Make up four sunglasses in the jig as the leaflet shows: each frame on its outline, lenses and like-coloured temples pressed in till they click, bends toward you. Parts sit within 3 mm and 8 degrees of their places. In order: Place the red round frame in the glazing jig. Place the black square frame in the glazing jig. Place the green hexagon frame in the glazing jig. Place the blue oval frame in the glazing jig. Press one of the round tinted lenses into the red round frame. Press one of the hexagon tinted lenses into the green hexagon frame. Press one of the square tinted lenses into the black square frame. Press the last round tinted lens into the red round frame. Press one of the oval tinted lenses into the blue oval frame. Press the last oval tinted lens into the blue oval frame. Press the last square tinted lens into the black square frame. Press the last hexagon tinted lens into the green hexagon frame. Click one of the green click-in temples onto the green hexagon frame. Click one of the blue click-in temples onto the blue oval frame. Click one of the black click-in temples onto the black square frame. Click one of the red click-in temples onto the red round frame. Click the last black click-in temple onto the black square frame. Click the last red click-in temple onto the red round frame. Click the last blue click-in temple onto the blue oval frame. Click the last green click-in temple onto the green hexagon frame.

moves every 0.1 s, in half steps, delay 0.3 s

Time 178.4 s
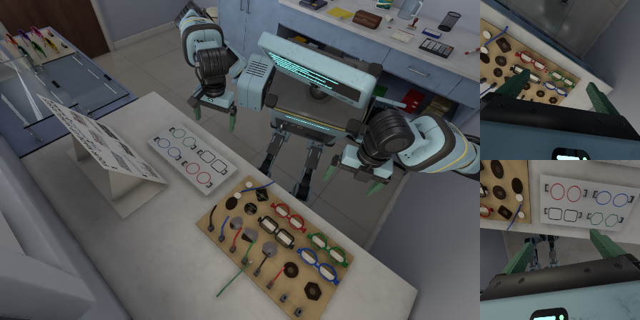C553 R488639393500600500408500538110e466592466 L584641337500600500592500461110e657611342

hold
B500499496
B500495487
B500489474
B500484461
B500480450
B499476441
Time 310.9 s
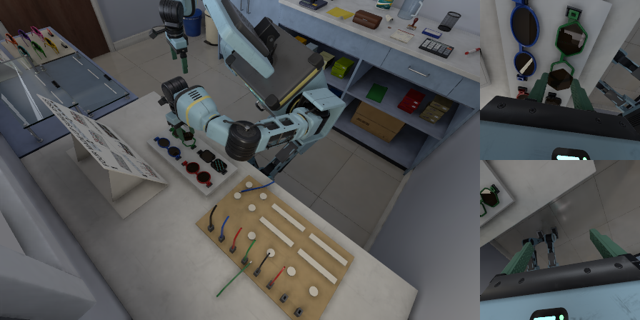C553 R444649491500600500448500586110e466594565 L457684419508599493567500574045e510635371

L501518502
L500516500
L500510500
hold
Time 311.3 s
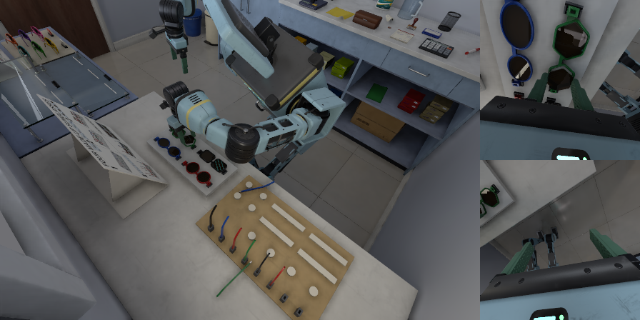C553 R444649491500600500448500586110e466594565 L457689419508599493568500573045e509638371

hold
L500502500
L500500500500500500510
L500500500500500500506
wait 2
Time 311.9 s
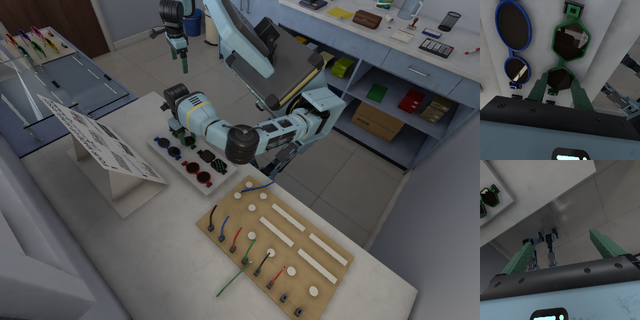C553 R444649491500600500448500586110e466594565 L457691419508599493568500573045e509639371

L500500500
hold
L500498500501500502500
L497496502508500509500e512492485
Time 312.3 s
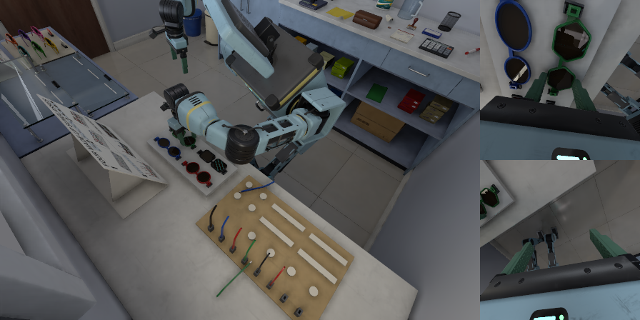C553 R444649491500600500448500586110e466594565 L457691419508599493568500573050e509639371

L495492503513500516500
L498494501511500512500
L500498500
hold
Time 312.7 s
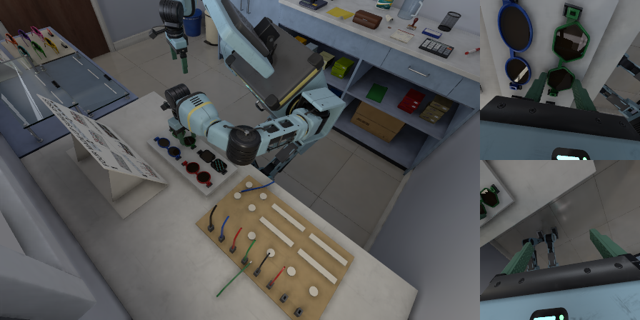C553 R444649491500600500448500586110e466594565 L457690419504600496568500573051e510638369

L498500501500500500495
hold
L500500500500500500495
hold
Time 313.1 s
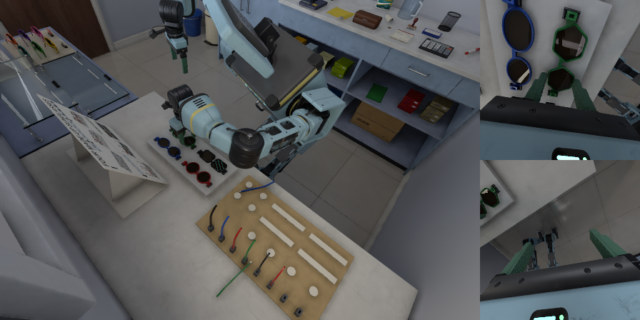C553 R444649491500600500448500586110e466594565 L456690420500600500568500573049e513638366

L500500500500500500495
hold
L500500500500500500495
hold
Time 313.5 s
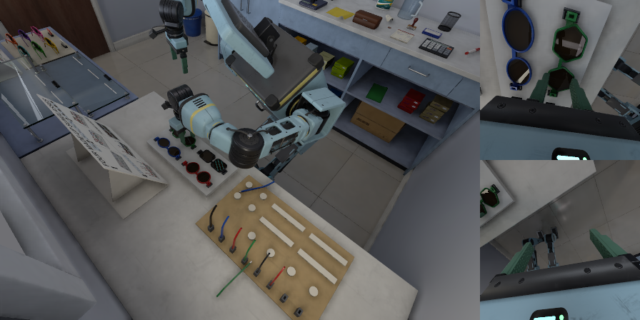C553 R444649491500600500448500586110e466594565 L456690420500600500568500573040e512638366

L500500500500500500495
hold
L500500500500500500495
hold
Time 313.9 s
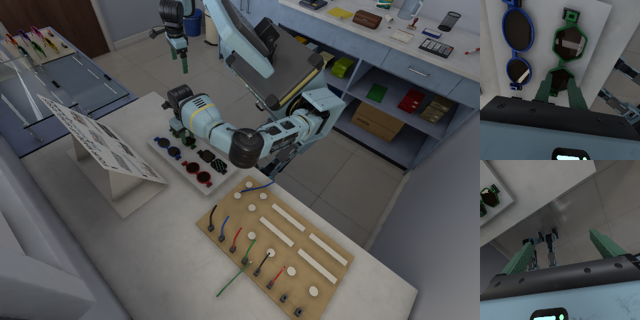C553 R444649491500600500448500586110e466594565 L456690420500600500568500573025e512638366

L500500500500500500495
hold
hold
L503506498
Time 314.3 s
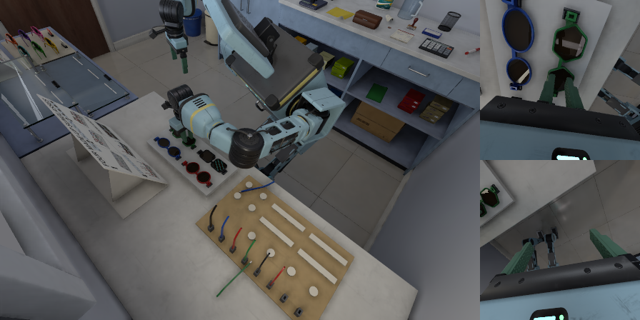C553 R444649491500600500448500586110e466594565 L456690420500600500568500573020e512638366

L506512494
L504510495
hold
hold
L501510502
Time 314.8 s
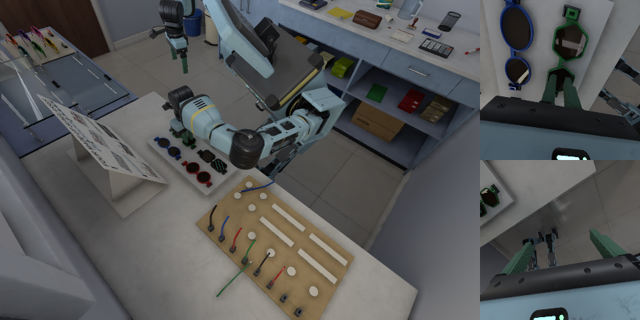C553 R444649491500600500448500586110e466594565 L457691419500600500568500573015e513639366

L501518502
L500524500
L500530500
hold
hold
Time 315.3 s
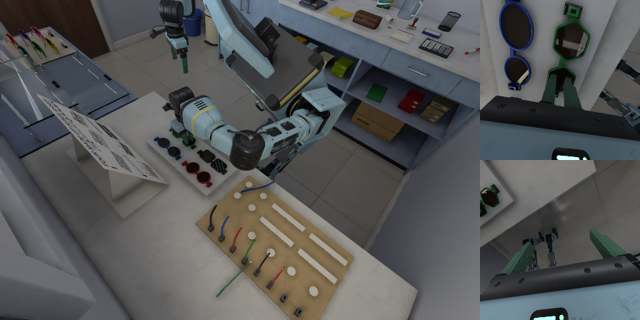C553 R444649491500600500448500586110e466594565 L457691419499600500568501573015e513639365

hold
L501512502
L503490501
L503454498
L506424491500498500522
L522434468500488500500
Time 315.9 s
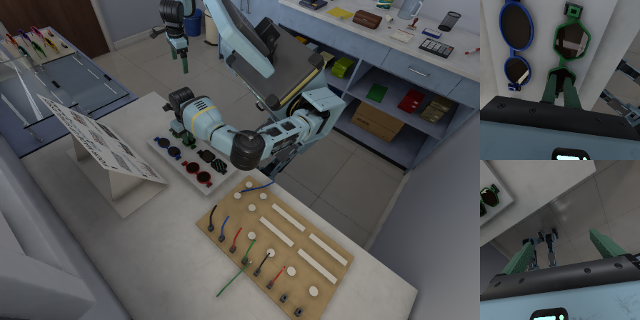C553 R444649491500600500448500586110e466594565 L457692419499600500568501573015e513639365

L536460442500474500500
L546480421500466500500
L552492412498464501500
L555496410498464501500
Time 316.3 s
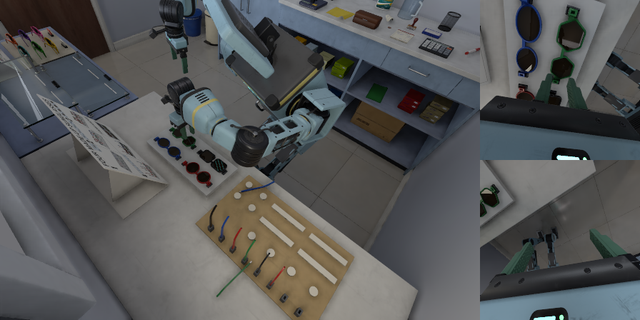C553 R444649491500600500448500586110e466594565 L459680416500600500565500576037e516633364

L555496410500462500500
L555496410500462500500e582502450
L555496410500462500500e586496457
L555496410500462500500
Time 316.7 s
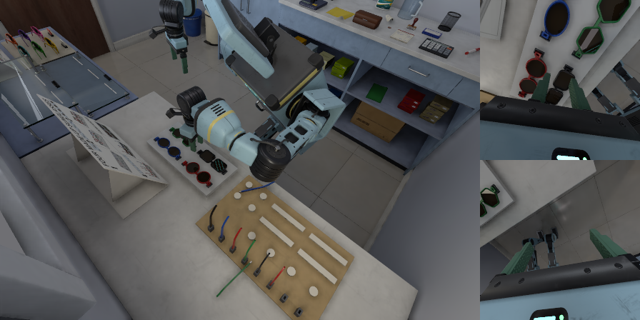C553 R444649491500600500448500586110e466594565 L470677397499600499543501590037e531633350

L555498413500464500500
L554496411498464501500
L555496410498462501500
L555496410500462500500
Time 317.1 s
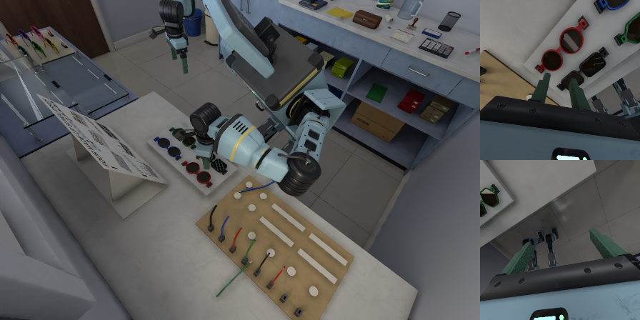C553 R444649491500600500448500586110e466594565 L483676377499600499514501599037e550634340

L555496410500464500500
L555496410498464501500e573506494
L554496411498462501500
L554496411500462500500
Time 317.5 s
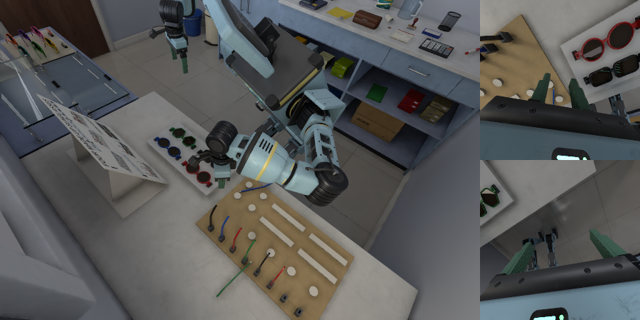C553 R444649491500600500448500586110e466594565 L495675357498600499485501599037e568637335

L555498410500464500500
L555496410499464503500
L554496411499462503500
L551498418500466500500
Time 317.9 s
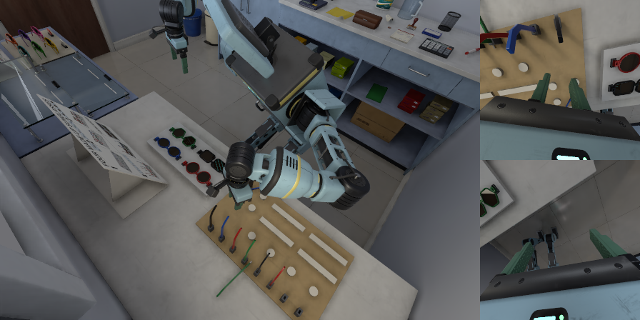C553 R444649491500600500448500586110e466594565 L505674340498600498461501592037e583639334

L543498428500470500500
L530498448498478501500
L519498468497486499500e509494503
L510498486
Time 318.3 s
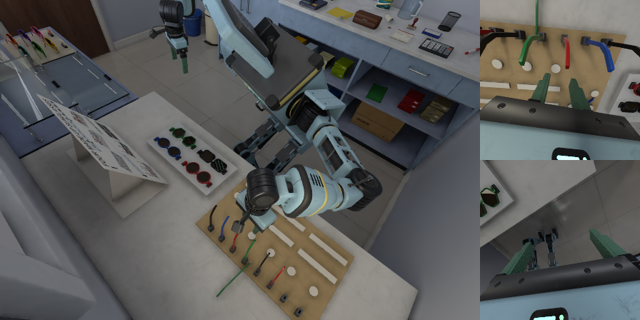C553 R444649491500600500448500586110e466594565 L519673318497600498435500576037e592642335

hold
L500502500
hold
hold
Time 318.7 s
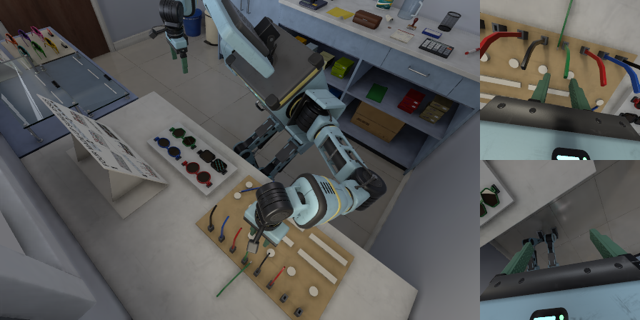C553 R444649491500600500448500586110e466594565 L524673310497600497426500567037e595641335

hold
L489506491501500502486
L478512478
L473516470
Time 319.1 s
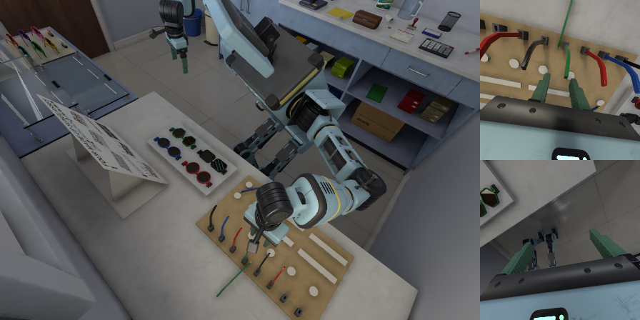C553 R444649491500600500448500586110e466594565 L524673309498600496426501568037e595641335

L472518468498498501500
L475516473
L480512477
L483508482
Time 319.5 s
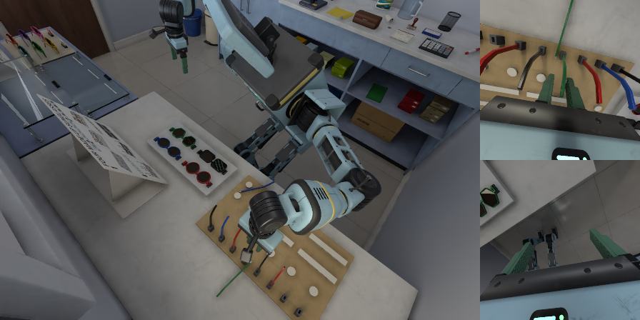C553 R444649491500600500448500586110e466594565 L519676305497600497426500567023e591641335

L487508487
L493504493
L498500497
hold
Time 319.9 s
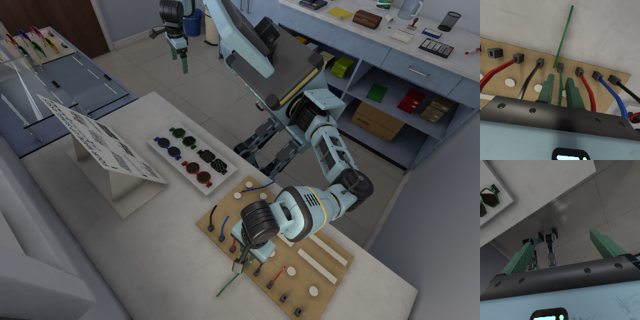C553 R444649491500600500448500586110e466594565 L515678300497600497426500567023e585641334

L500500500500500500476
hold
hold
hold
hold
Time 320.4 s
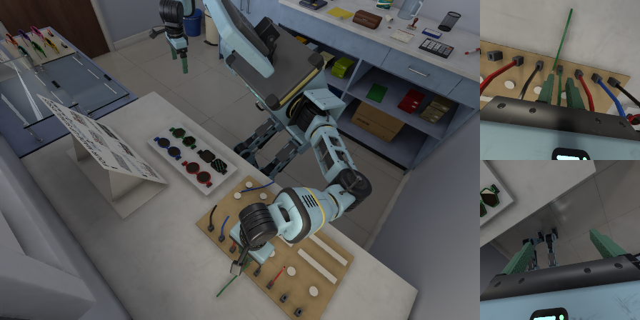C553 R444649491500600500448500586110e466594565 L514679299496600496426500567019e584641334

hold
L500482500
L502462503
L505442511
L508432523
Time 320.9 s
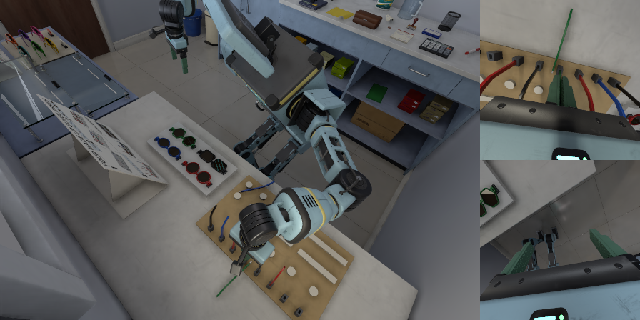C553 R444649491500600500448500586110e466594565 L514679299497600496426500567004e584641334

L515442550
L516460578502502499500
L500478594e519490504
L479490598
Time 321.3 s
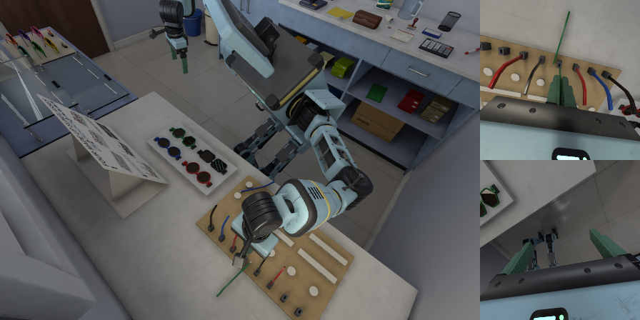C553 R444649491500600500448500586110e466594565 L515667302496600496426500567004e584638334

L462500598503500498500
L452504594
L448506595
L448508595502500499500
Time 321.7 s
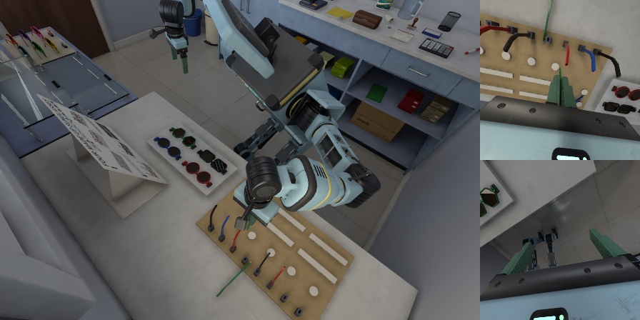C553 R444649491500600500448500586110e466595565 L516661318496600496426500568004e587636335

L450508594e447482504
L450506594e447478507
L450504594
L450506594502500499500
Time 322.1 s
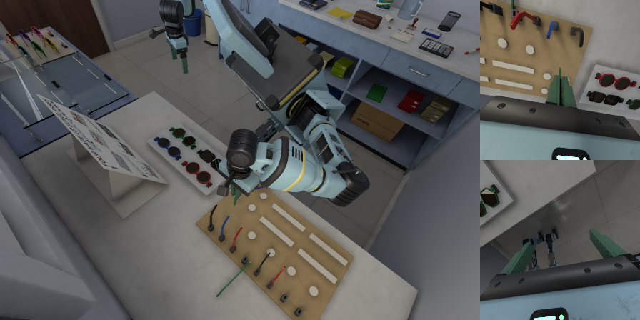C553 R444649491500600500448500586110e466594565 L506662339498600497426500568004e578634335

L449506592
L450506591
L451506593502500499500e427482527
L451506593e424480534
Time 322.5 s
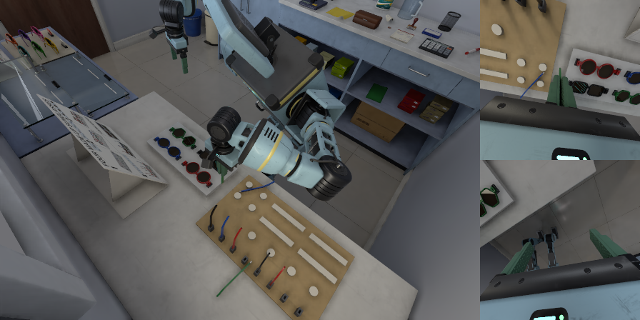C553 R444649491500600500448500586110e466594565 L495664360498600498426500567004e564630337

L450504591e425482538
L449504592503502501500e424486544
L450506594e425486550
L450508591
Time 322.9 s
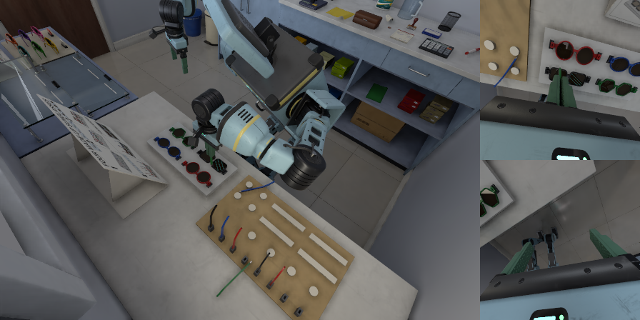C553 R444649491500600500448500586110e466594565 L484665381499600499426500567004e547626343

L456508582
L464510568
L477516542
L491522518502500499500
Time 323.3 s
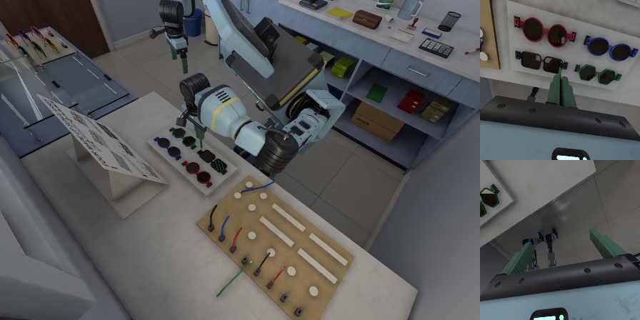C553 R444649491500600500448500586110e466594565 L471666404500600500427500568004e530623354

L498514504
hold
hold
L500500500
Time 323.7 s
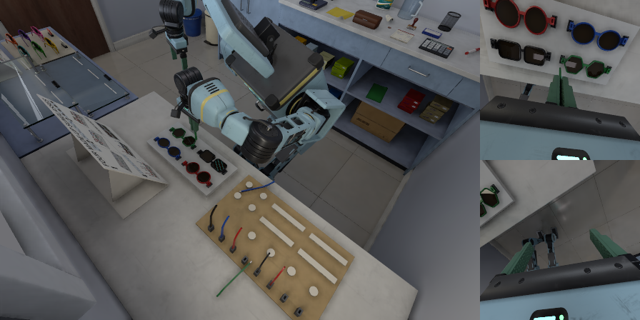C553 R444649491500600500448500586110e466594565 L466670414500600500427500568004e522624361

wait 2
L490504492498498501500
L482508488
L483510489
L487510492
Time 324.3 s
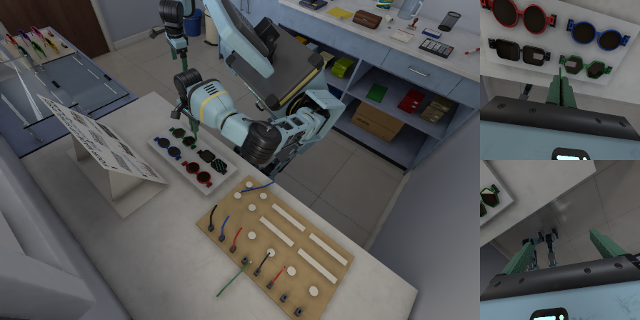C553 R444649491500600500448500586110e466594565 L466670414500600500427500568004e522624361

L494510494
L499512498
L500514500
L500516500
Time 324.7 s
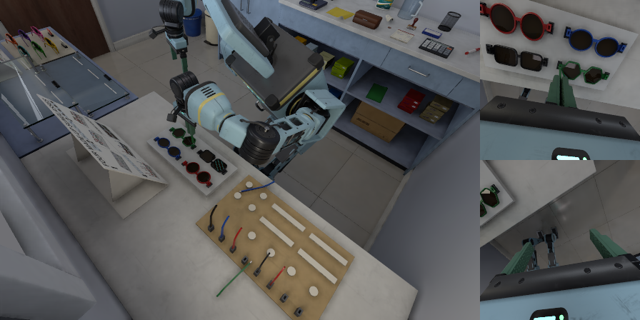C553 R444649491500600500448500586110e466594565 L462672412500600500426500567004e521626361

L500518500
L500520500
L497524499
L497526499
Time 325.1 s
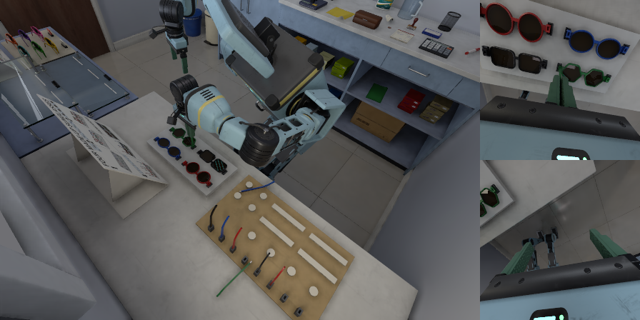C553 R444649491500600500448500586110e466594565 L462675412499600500426500567004e521627361

L499528498500500500500
hold
hold
hold
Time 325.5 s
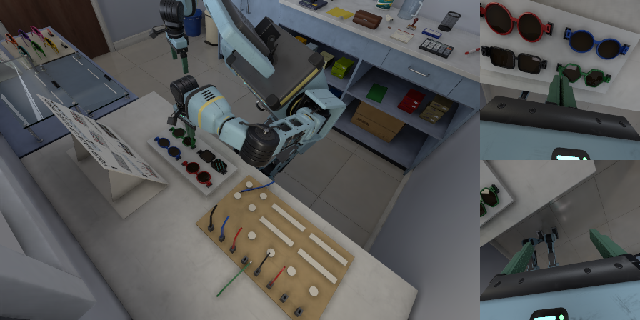C553 R444649491500600500448500586110e466594565 L462675412499600500426499567004e520627361

L500516500
L500506500499500498520
L500504500
hold
L500498500
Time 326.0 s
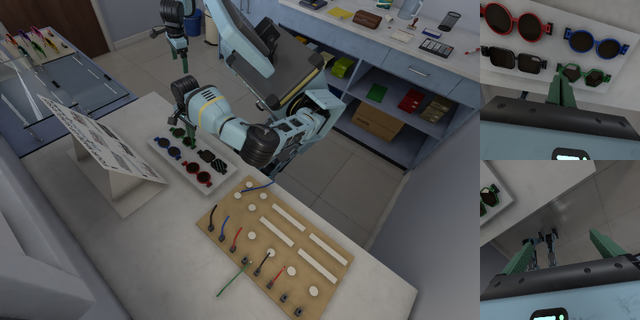C553 R444649491500600500448500586110e466594565 L462675412499600500426499567004e521627361

L498498497500500500514
L493496483
L494494466
L506492441
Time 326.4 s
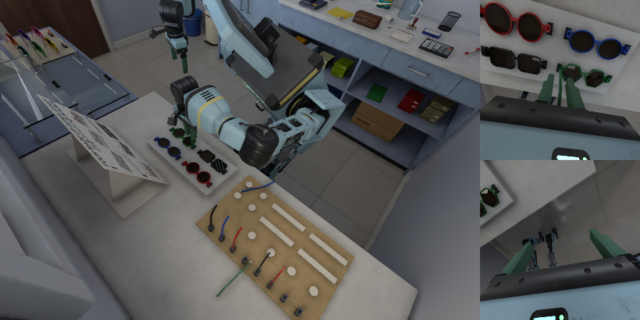C553 R444649491500600500448500586110e466594565 L462676412499600500426500567024e520627361

L522494418
L539496407e565502447
L550498409498500501500
L554500411
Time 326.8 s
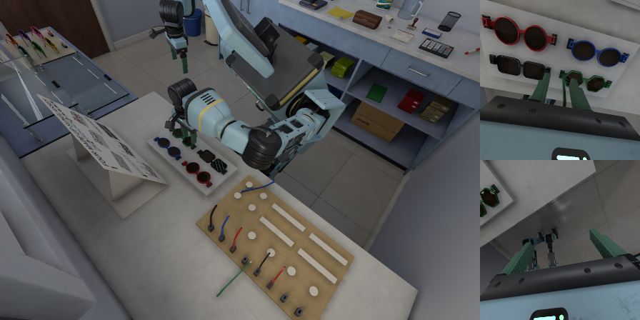C553 R444649491500600500448500586110e466594565 L462674404499600500426500567038e524628358

L553502409
L553500409500500500500
L553500409
L554500411e576508473
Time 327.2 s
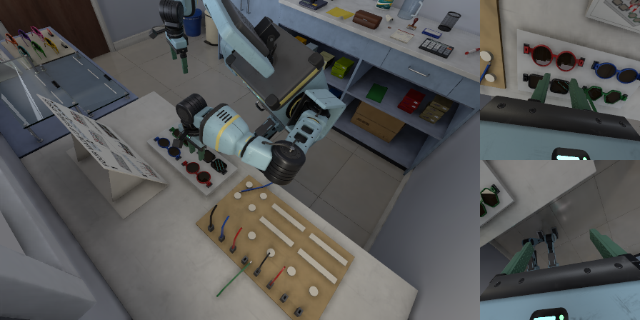C553 R444649491500600500448500586110e466594565 L472674384498600499426500567038e539629346

L554500411498500501500
L553498409
L553500409
L551500411
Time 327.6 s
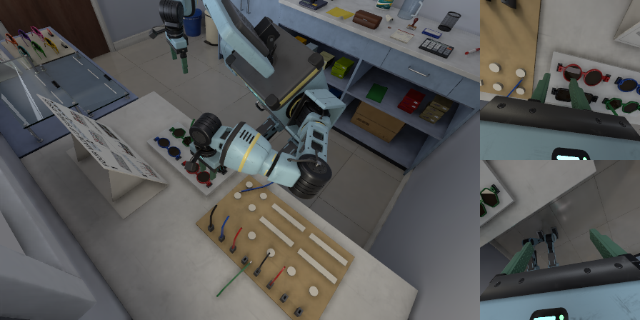C553 R444649491500600500448500586110e466594565 L484674364498600499426499567038e556632338

L552500412
L549500419e551504497
L541500429
L528500448498500501500
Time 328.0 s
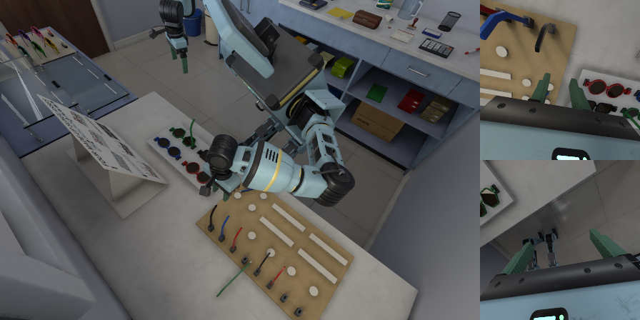C553 R444649491500600500448500586110e466594565 L495674343497600498426499567038e571636335

L518502469
L509500484
hold
hold
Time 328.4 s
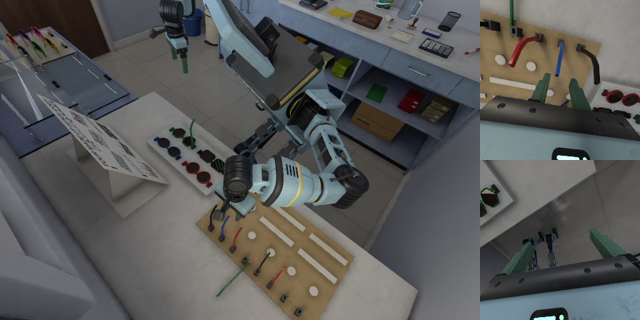C553 R444649491500600500448500586110e466594565 L504674329497600498426499567038e581637334

hold
hold
L489504491498500501486
L479510480
L473514475497500499500
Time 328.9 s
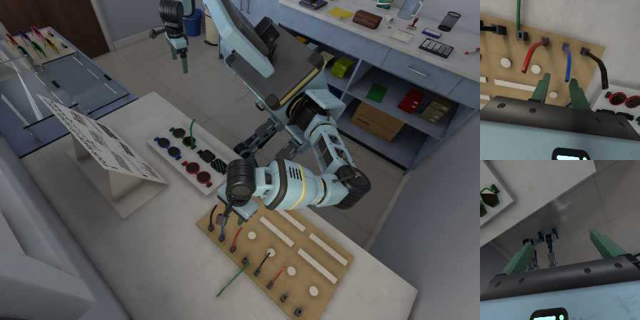C553 R444649491500600500448500586110e466594565 L505674326497600498426500567038e582638334

L471514471
L476514475498500501500
L481512479
L485508481
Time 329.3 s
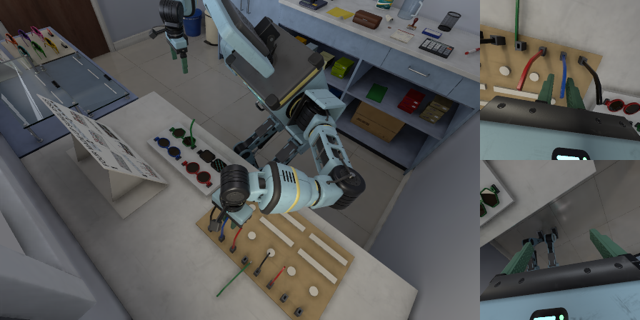C553 R444649491500600500448500586110e466594565 L501676322497600496426501567024e578638334

L488506486
L493504493
hold
hold
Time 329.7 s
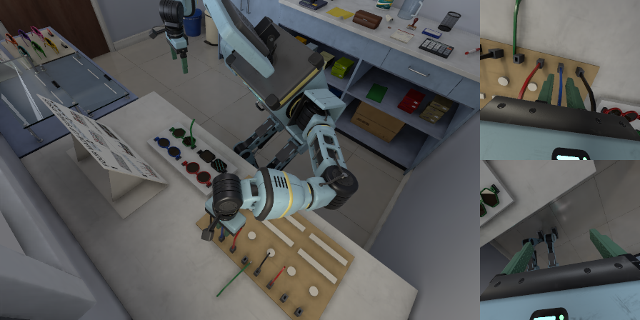C553 R444649491500600500448500586110e466594565 L497678317497600496426500567024e573638334

L500500500500500500476
hold
hold
hold
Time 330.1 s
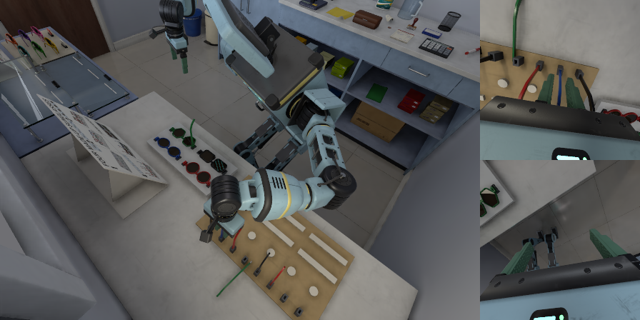C553 R444649491500600500448500586110e466594565 L496679317497600496426500567024e572639334

hold
hold
L501480502
L502458503
L506440513
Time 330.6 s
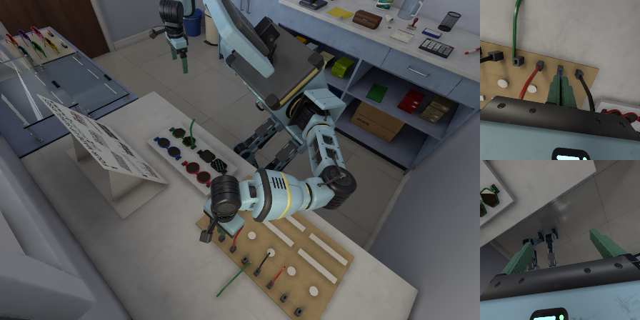C553 R444649491500600500448500586110e466594565 L496679316497600496426500567004e572639334

L509436528
L513450556502500499500
L511472584e514484503
L487490595501500497500e493484504
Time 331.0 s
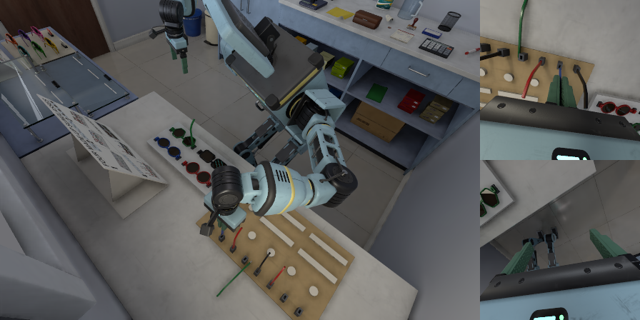C553 R444649491500600500448500586110e466594565 L497669318496600495426500567004e572636335

L459500597502500496500e460482508
L442504594e437486511
L436506591e432488514
L435508589503500501500
